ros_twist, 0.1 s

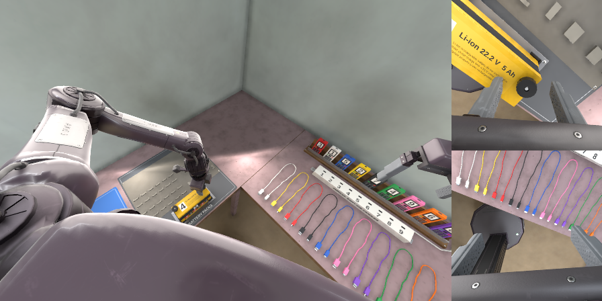R 418 -325 1256, 0 0 -100, 0 -100 0, 110. L 370 227 905, 0 0 -100, 99 14 0, 59. Base. Head 20 54. Camera 124 25 1608, 54 20 -81, 34 -94 0

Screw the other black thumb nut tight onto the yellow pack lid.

right_twist: {linear: {x: 0.000, y: 0.000, z: 0.000}, angular: {x: 0.00, y: 0.00, z: 0.00}}
right_gripper: {position: 0.110}
left_twist: {linear: {x: -0.003, y: 0.016, z: 0.105}, angular: {x: 0.00, y: 0.00, z: 0.00}}
left_gripper: {position: 0.059}
cmd_vel: {linear: {x: 0.000, y: 0.000}, angular: {z: 0.00}}
head: {pan: 0.00, tilt: 0.00}
